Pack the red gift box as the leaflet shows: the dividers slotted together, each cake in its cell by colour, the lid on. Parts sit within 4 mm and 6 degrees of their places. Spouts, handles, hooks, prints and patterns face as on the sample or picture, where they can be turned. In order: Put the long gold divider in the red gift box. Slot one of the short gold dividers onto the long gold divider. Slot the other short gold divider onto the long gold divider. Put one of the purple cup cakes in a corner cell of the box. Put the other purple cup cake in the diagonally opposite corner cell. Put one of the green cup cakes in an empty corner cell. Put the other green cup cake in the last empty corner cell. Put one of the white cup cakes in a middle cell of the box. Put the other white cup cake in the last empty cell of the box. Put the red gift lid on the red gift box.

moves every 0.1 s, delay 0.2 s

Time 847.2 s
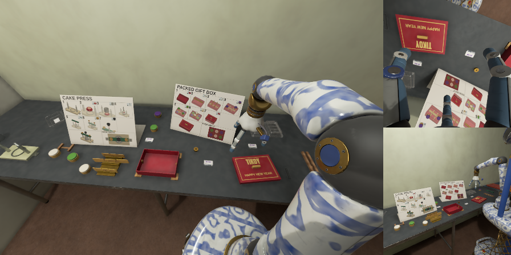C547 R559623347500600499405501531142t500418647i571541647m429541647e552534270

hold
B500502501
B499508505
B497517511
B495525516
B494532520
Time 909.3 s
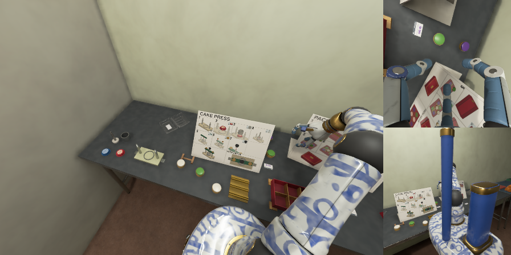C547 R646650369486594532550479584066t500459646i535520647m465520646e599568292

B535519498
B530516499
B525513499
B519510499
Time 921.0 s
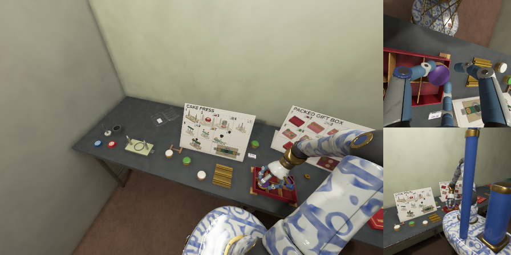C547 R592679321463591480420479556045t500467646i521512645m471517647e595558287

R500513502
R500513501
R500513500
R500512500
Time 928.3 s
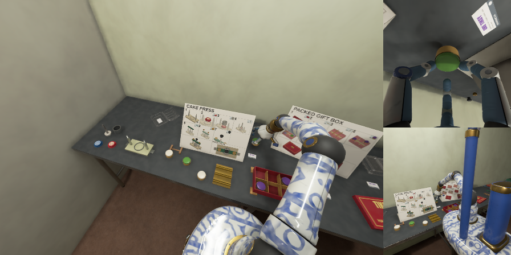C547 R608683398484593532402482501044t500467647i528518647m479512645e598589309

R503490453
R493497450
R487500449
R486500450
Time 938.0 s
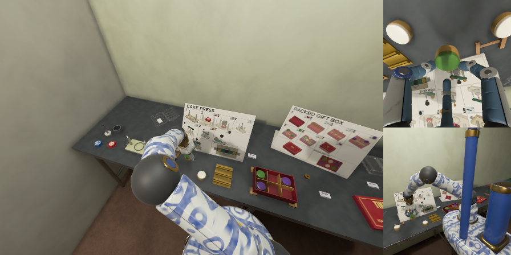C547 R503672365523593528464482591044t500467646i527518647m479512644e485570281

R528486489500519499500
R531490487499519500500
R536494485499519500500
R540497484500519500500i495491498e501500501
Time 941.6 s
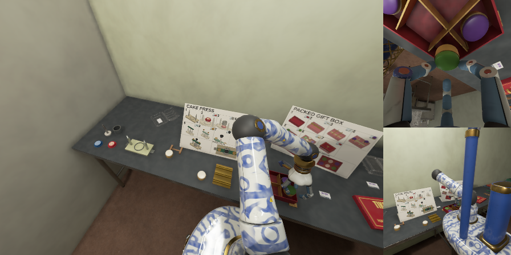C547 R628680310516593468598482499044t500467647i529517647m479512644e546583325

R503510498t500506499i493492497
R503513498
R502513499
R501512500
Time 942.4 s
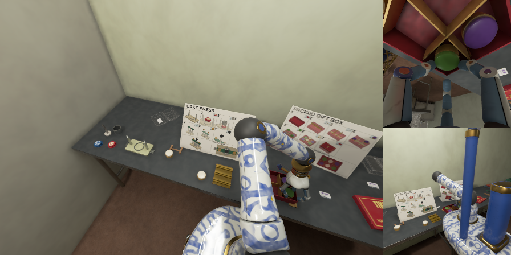C547 R629688310516593468598482499044t500467647i528516647m479512644e549587327

R500502500t500499500i501500500
R500501500t500499500i501501500m499501500
R500501500t500498500i502501500m498501500
Rt500498500i503501500m497502500
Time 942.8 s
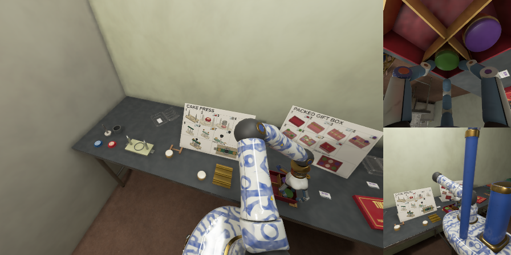C547 R629690310517593468598482499046t500465647i529517647m479512644e550588327

R500499500i504501500m497502500
R500497500i505502500
R500495500
R500492500i504501500
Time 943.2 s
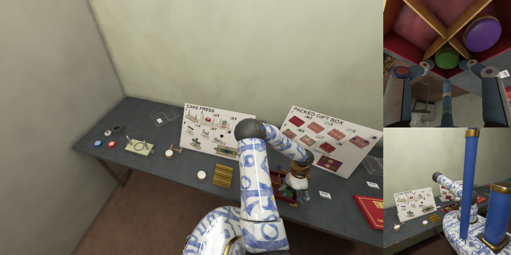C547 R629690310516593468598482499050t500464647i530518647m476514644e550588327

R500489500i500499500m497502501
R500487499t500501500i498499500m496503502
R500487499m495503502
R500489500
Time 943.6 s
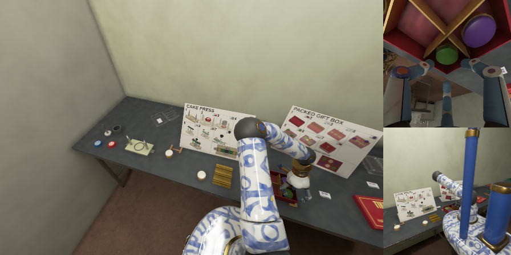C547 R629686310516593468598482499054t500463647i533519647m474515645e549586326

R500492500
R500496500t500500499
hold
hold
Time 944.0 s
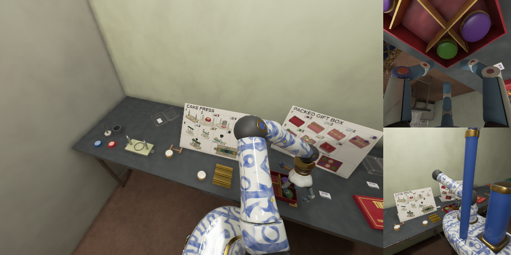C547 R629682310516593468598482499055t500464647i532518647m470517647e548583325

hold
R500491500
R498482500
R484479504e480489495
R468480508t500497500i502501500m497502500e465489493
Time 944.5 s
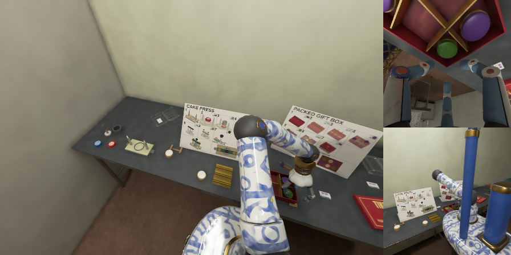C547 R629680310516593468598482499055t500464646i532518647m470517647e548583325

R454485511t500495500i504502500m495503500e456490490
R448492512m495503500e453493487
R445497513e453496485
R446499513e456498484
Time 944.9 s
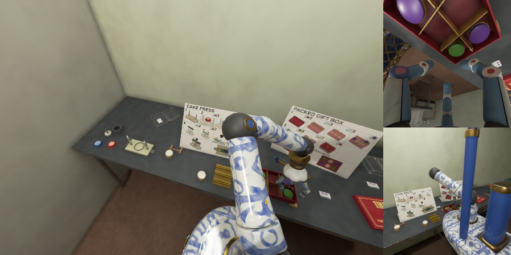C547 R617672313517593469598482499060t500462646i533519647m468519647e535578322

R446500513e458499482
R446501513e461499480
R446500513500501501500e464500479
R446500513e466501478
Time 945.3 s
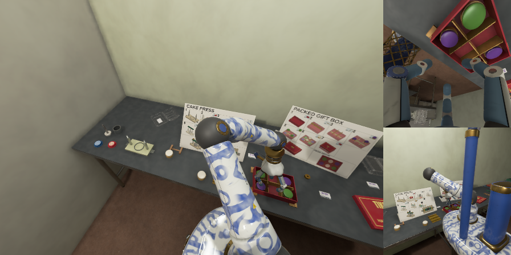C547 R594671318517593469598481499065t500459646i535520647m465521647e515576314

R446500513e469502477
R445500513e472502477
R446500513e475503478
R446500513e477504479
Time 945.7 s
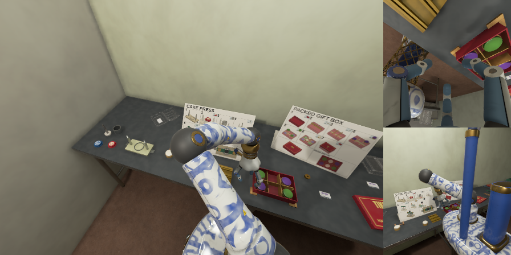C547 R571671324517593469598481498066t500459646i535520647m465521647e499576304

R445501513e480505480
R446502513e483506483
R447506513e485509486
R448511512e487512490
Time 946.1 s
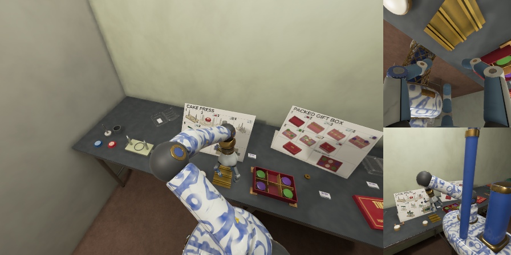C547 R547672330517593468598481498066t500459646i535520647m465521647e488578294

R454519511e489516496
R462526509e491520501
R477527506500501501500e495518504
R491521503e498513505
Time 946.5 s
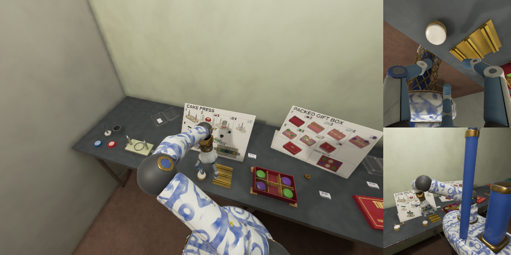C547 R525676335517593468598481498066t500459646i535520647m465521647e481584289

R499512501
hold
hold
hold
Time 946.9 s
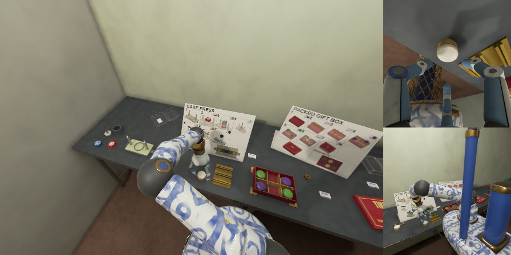C547 R519685337517593468598481497066t500459646i535520647m465521647e480590290

hold
R501504500
R501508499
R501510499
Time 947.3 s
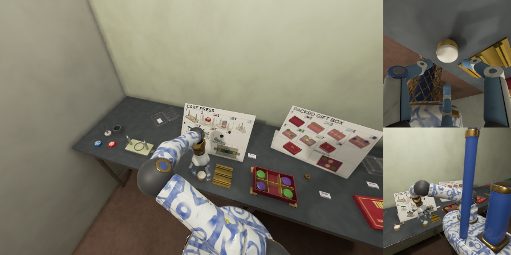C547 R519686337516593468598482497066t500459646i535520647m465521647e480590290

R501510498
R502510498500499501500
R502509499
R501506500500500500500
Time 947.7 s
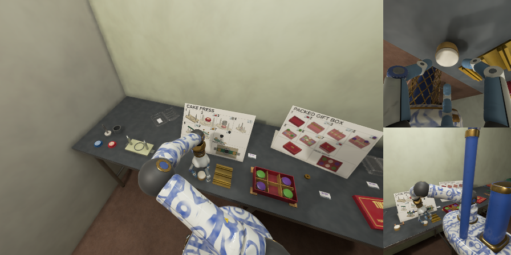C547 R520689336516593468598482497066t500459646i535520647m465521647e480592291

hold
hold
Rt500502500i497499500m502498500
Rt500508500i492496500m507496500
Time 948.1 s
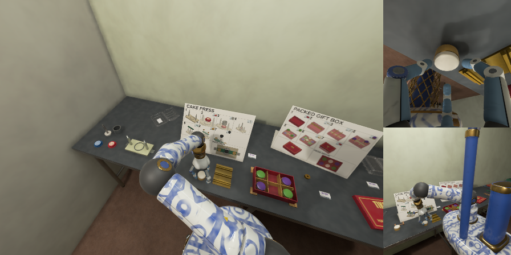C547 R520692336516593468598482498066t500459646i535520647m465521647e480593292

Rt500511500i489494500m510494500
Rt500511500i489494500m511494500
Rt500500501i499499499
Rt500502499i496495498m502499499
Rt500503498i495493497m501500498
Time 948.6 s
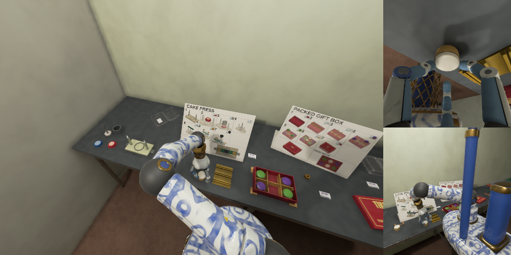C547 R520692336516593468598482498049t500467647i528518648m473515647e480593292

Rt500508498i492492497m503498498
Ri493493498
Rm502499500
Ri493492498
R500498500
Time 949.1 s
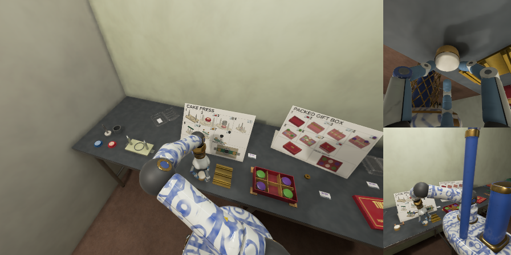C547 R520692336516593468598482498045t500467647i527518647m478512645e480593292

R500491500
R501481499
R506468498e502483493
R513459498e504478492
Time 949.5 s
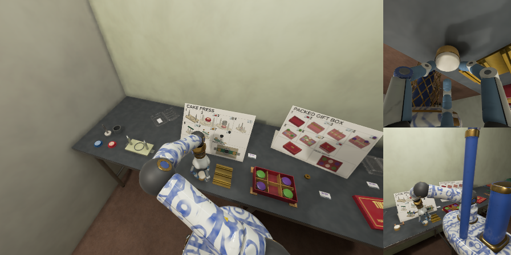C547 R520691336516593468598482498044t500468647i527518647m479512645e480592292

R526462495e508477496
R540470492e512479502
R549480490e514484508
R553488489e516489514
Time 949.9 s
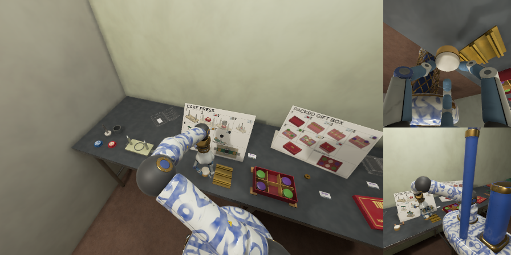C547 R526676335516594469598483498044t500467647i527518647m479512645e482583289

R555494489i494491498e518493518
R555498489e520496521
R554500489e521497522
R555500489e524498523
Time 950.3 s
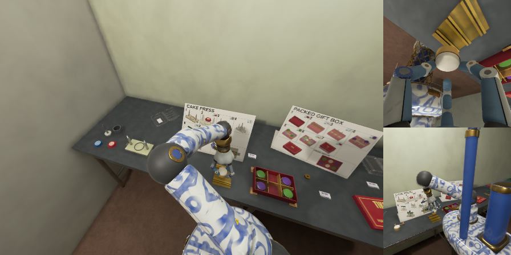C547 R548670330515594468599483498044t500468647i527518647m479512645e489577295

R555500488
R554500488
R554500489
R555500489e534502523
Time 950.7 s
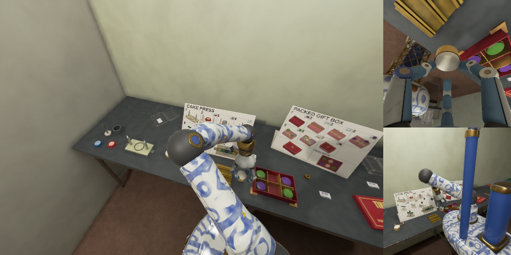C547 R571670325515593468599483498044t500468647i528518648m479512645e500575305

R554502489e535505522
R553505489e538506521
R550510489
R544516490
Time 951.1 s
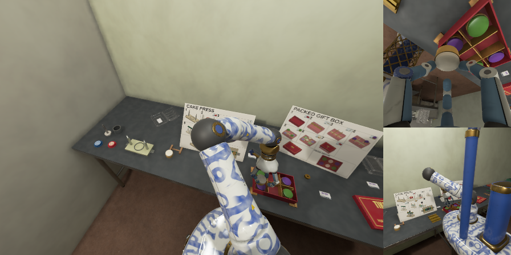C547 R594670320515593468599483498044t500468647i528518648m479512645e516576315

R529518494
R514516497501500498500
R504509499
R501503500
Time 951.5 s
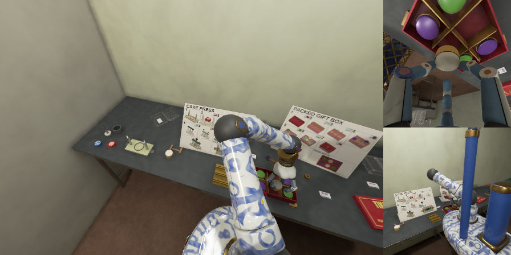C547 R612677316515593467599484498044t500468647i528518648m479512645e532580322

hold
hold
R500505499
R500510498
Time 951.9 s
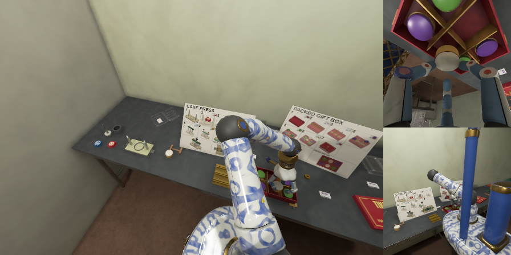C547 R613679315516593468598482498044t500468647i528518648m479512645e533581323

R500513498
R500513499
R500513500
R500512500
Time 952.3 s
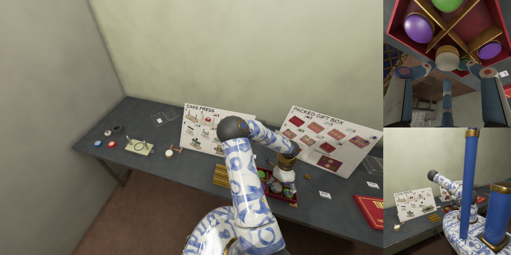C547 R613683315516593468598482498044t500468647i528518648m479512645e534583324

R500510500e501508503
R500507500t500505499i495493498e500508503
R500504500t500502500i498498500e501502501
R500502500t500499500i501500500e502502501
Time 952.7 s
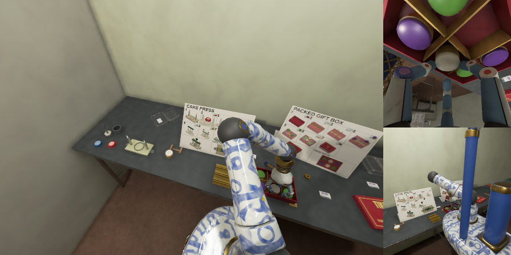C547 R613688315516593468598482498044t500468647i528518648m479512645e535586325

R500501500t500499500i501501500m499501500
R500501500t500498499i502501499m498501500
Rt500498499i503501499m497502500
R500499500t500498500i505502500m496502500
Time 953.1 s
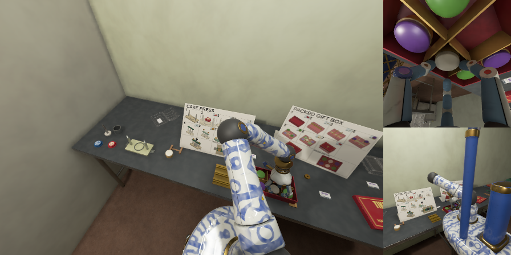C547 R613690315516593468598482498046t500465647i529519648m479512645e535587326

R500497500
R500495500i505502501
R500492500i504502501
R500489499i501500500m499501500
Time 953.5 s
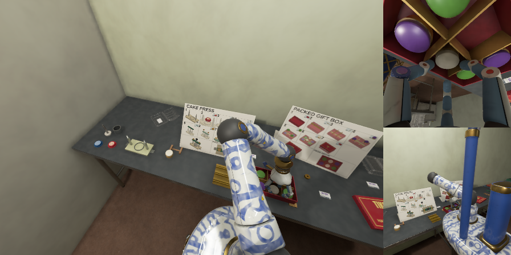C547 R613690315517593468598482498051t500464647i530519647m476514645e535587326

R500487499i498499500m497502501
R500487500t500501500i497498499m496502501
R500489500i498498499m496502501
R500492500
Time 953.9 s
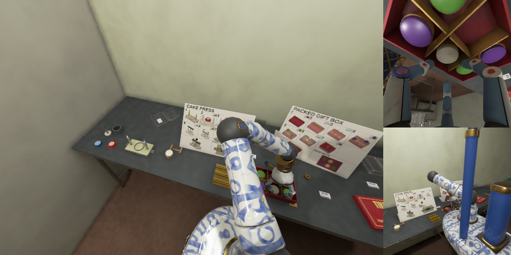C547 R613685315516593468598482498055t500463647i533521648m474516645e534584325

Ri499499500
hold
R501499500
Ri500499500
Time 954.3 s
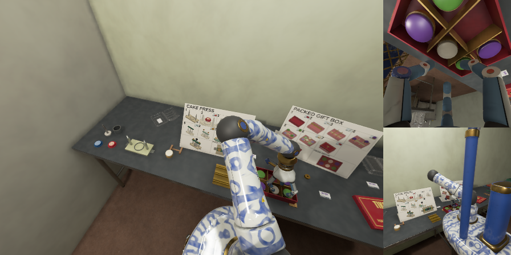C547 R613682315516593468598482498055t500464647i531519647m470517646e534582324

R500500500
hold
R500495500
R500486500
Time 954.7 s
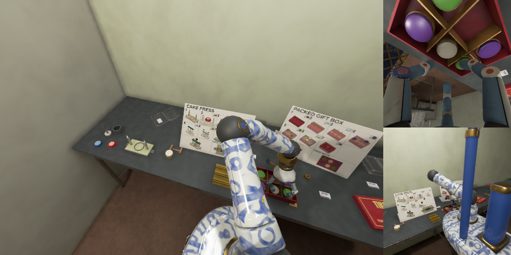C547 R614682315516593468598482498055t500464647i531518647m470517646e534582324

R493479503
R480474508
R467475514502499500500t500495500i504503500m495503501e467487484
R456483518506497500500
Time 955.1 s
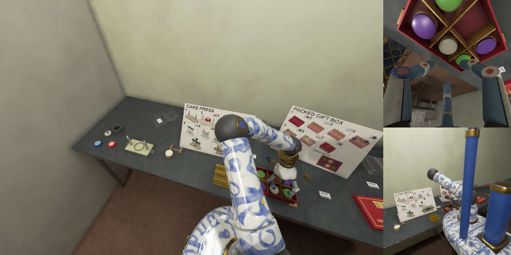C547 R611675316516593469598482497055t500464647i531518647m470517646e532579322

R450491521508496500500
R448496522507496500500m498501500
R448498522506496501500e464493474
R448500522506497501500e467496475
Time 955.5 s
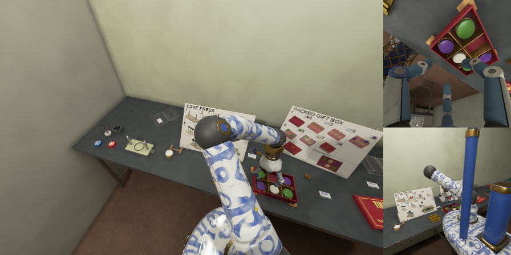C547 R592669324518596478598481500064t500460647i535520647m466520647e516572313

R449500521507497501500e471497475
R449500521507497501500
R449500522506497501500
R449500522506497501500
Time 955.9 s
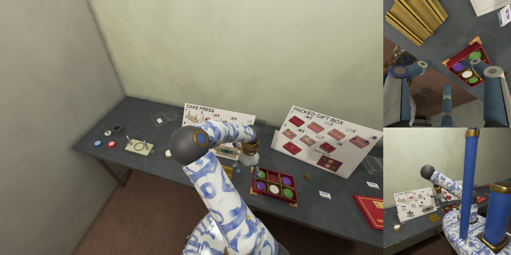C547 R570668334519597488598481504065t500459647i535521647m465520647e501570301

R449500522506496501500e478503477
R449499521507496501500e479505478
R449499521507497501500e482505480
R450500521507497502500e484506482
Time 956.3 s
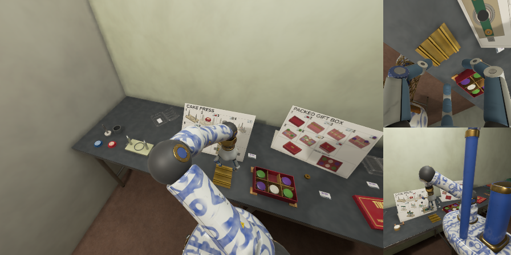C547 R548668344519598498598481507065t500459647i535521647m465520647e491570291

R450500521506497502500
R448500522506497501500
R448500522507496501500
R449500521507496502500e488512489
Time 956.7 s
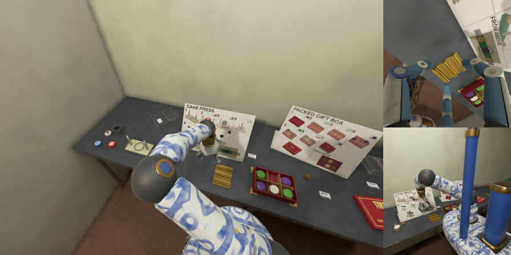C547 R526668354518598508598481509065t500459647i535521647m465520647e483574283

R450500521507497502500e488515491
R450500521507497501500e490515493
R451500521507496502500e491515496
R450501522507496502500
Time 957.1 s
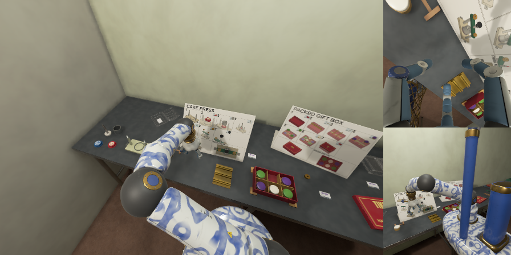C547 R504669363516597518597481512065t500459647i535521647m465520647e478579278

R450506522508496502500
R451512521509496502500
R457520518507496502500
R465530515
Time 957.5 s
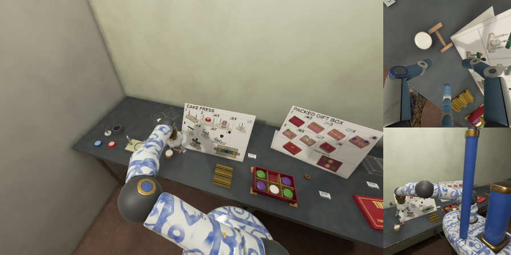C547 R482670373513595529597482516065t500459647i535521647m465520647e474587277

R477532512e497531510
R489527506e498523507
R497517502
R500508501
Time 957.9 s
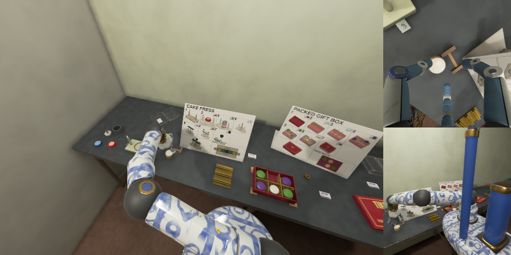C547 R469682379512594533597482518065t500459647i535521647m465520647e472599280

hold
hold
hold
hold
R501504501
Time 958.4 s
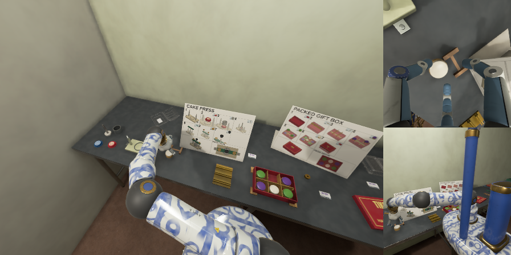C547 R468685379511593534597482518065t500459647i535521647m465520647e471602281

R502508502
R502511502
R502511503
R502511503
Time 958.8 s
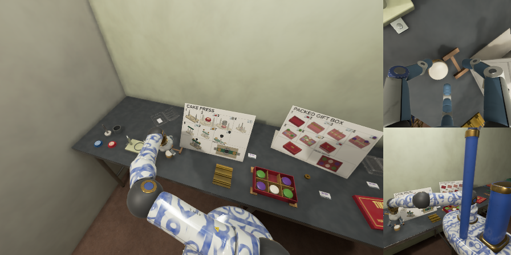C547 R469688380511593534597482518065t500459647i535521647m465520647e472603282

R502510502
R501505501
hold
R500500500
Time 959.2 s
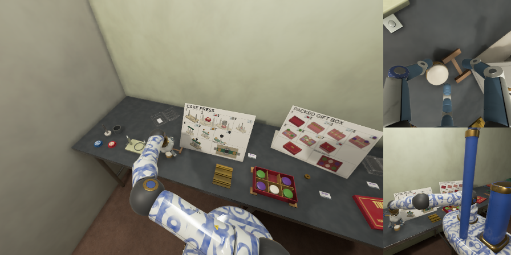C547 R470692381511593534597482518065t500459647i535521647m465520647e472606284

Rt500504500i497498500m503498500
Rt500509500i493495500m508495500
Rt500513500i489493500m511494500
Rt500513500i489494500m511494500
Rt500502499i499499499m503498499
Rt500504498i498499498m505493497
